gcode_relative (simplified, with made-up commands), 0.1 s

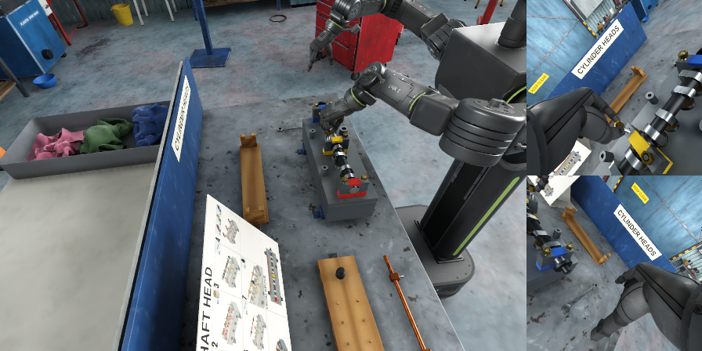R 453 -329 252, 0 0 -100, 96 27 0, 57, tips 13 -9 104, 13 85 105, 5 36 62, -8 34 55, -18 33 50. L 497 0 215, 5 -2 -100, -96 26 -5, 2, tips 12 -29 104, 13 -49 105, 6 -38 53, -8 -36 47, -18 -35 43. Base. Camera 710 674 773, 0 -68 -73, -99 9 -9

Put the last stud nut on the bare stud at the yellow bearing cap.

T2 G91 G1 X0.0 Y0.0 Z0.0 A0.0 B0.0 C0.0 S0.0
